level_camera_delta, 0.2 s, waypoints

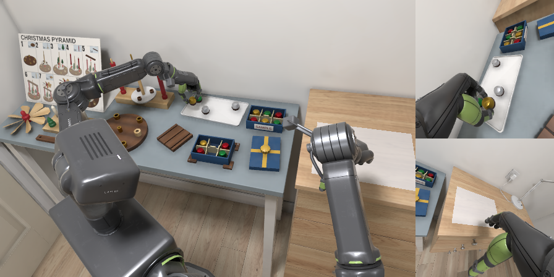R 237 620 454, 0 100 0, 72 0 70, 96, tips 15 -12 123, 21 106 124, 4 106 125, -13 107 122, -28 104 102. L -147 772 958, 2 100 1, -90 3 -43, 15, tips 15 -25 124, 15 -65 125, 6 -44 69, -10 -41 62, -21 -39 56. Base. Camera 848, -8 72 69, 99 11 0

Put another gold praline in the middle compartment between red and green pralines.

R500500500500500500500 L513493457500515500485t500497499i500503499m500500500r500500500l500500500 B500500500
